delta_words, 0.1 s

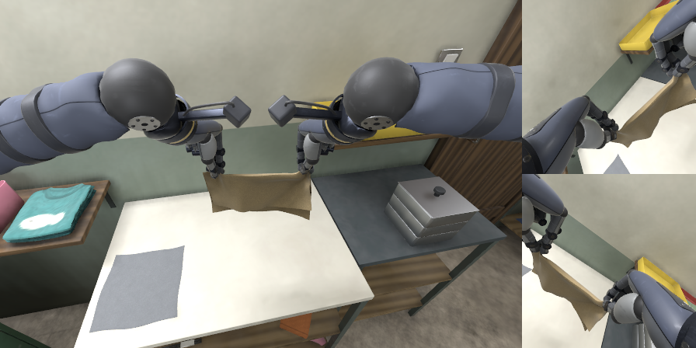R 87 285 355, -5 100 3, -16 -4 99, 0, tips 17 48 122, 18 59 126, 3 46 121, -10 43 56, -22 42 51. L -89 285 355, 5 100 4, -15 5 -99, 0, tips 14 -40 125, 24 -49 125, 6 -52 126, -10 -43 56, -22 -42 51. Base. Head 0 40. Camera 722, 0 64 77, 100 0 0

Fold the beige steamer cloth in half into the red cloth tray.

R right 1 near 1t503523487i502478491m502494496r500500500l500500501 L right 1t502484494i497507497m500507497r499500501l500500500 B500500448 E501500
